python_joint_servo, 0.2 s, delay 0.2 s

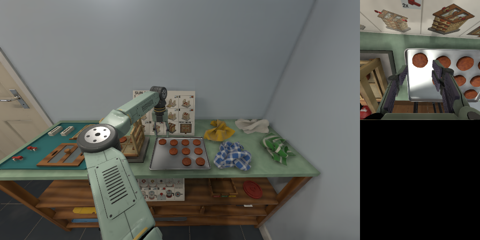R joints -44 103 92 70 74 99 -26, 811 97 76, -12 0 -99, 1 -100 0, 57. Torso joints 613. Base. Camera 245 -2 542, 84 -2 -55, -2 -100 0
arm.servo_j([-0.772, 1.801, 1.598, 1.214, 1.296, 1.736, -0.459])
arm.gripper.move(0.057)
torso.move(0.613)
base.move(0.000, 0.000, 0.000)

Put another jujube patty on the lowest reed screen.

arm.servo_j([-0.770, 1.788, 1.606, 1.217, 1.304, 1.726, -0.444])
